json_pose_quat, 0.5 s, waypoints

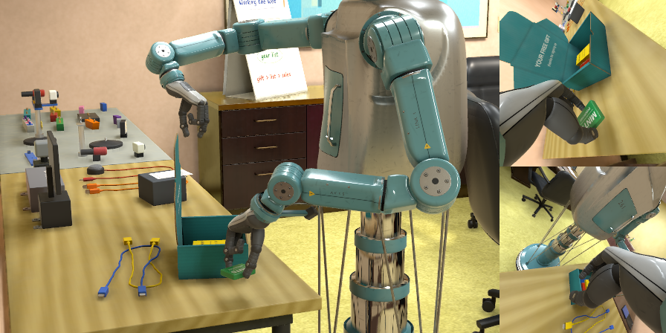R 437 -265 1036, 4 12 -99, -76 65 4, 17, tips 15 24 124, 15 69 125, 6 44 75. L 371 254 845, 24 17 -96, -56 83 0, 27, tips 15 -17 124, 15 -73 125, 6 -44 65. Base. Camera 497 1792 1416, -10 -97 -23, -99 10 -2
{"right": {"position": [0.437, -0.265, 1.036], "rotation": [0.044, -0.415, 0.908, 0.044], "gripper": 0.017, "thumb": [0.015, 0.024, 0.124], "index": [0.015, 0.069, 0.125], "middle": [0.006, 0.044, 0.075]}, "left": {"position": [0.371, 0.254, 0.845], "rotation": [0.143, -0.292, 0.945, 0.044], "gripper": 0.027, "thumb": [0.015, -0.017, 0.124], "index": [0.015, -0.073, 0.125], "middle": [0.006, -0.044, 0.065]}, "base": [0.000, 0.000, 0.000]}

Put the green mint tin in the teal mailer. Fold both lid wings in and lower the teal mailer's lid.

{"right": {"position": [0.438, -0.265, 1.035], "thumb": [0.014, 0.024, 0.124]}, "left": {"gripper": 0.012, "thumb": [0.015, -0.023, 0.123], "index": [0.016, -0.067, 0.124], "middle": [0.007, -0.045, 0.064]}, "base": [-0.018, 0.033, -0.060]}
